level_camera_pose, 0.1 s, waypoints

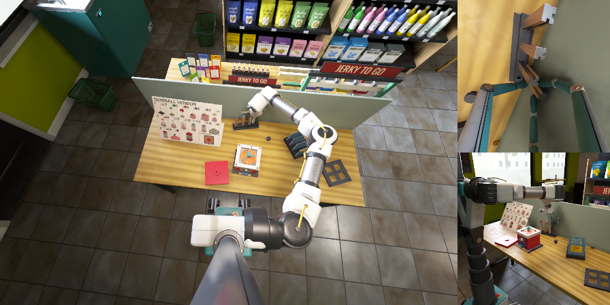R 176 1011 670, 10 92 38, 22 -39 89, 30, tips 0 -21 199, 19 10 199, -19 11 199. Base. Camera 1127, 0 93 36, 100 0 0
R544753417510592538522461589030t500500500i500500500m500500500 B500500500

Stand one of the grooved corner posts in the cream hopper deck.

R544753418510592538522461589026t500503500i496499501m503499500
